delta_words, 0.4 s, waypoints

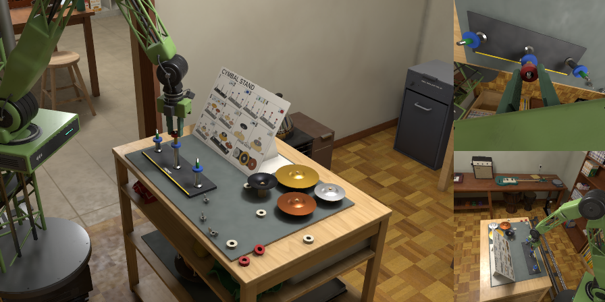R -176 888 1642, 0 100 0, 90 0 -44, 29. Base. Camera 1805, 0 50 87, 100 0 0

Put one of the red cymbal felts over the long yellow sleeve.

R left 1 down 26 close 10 B500500500
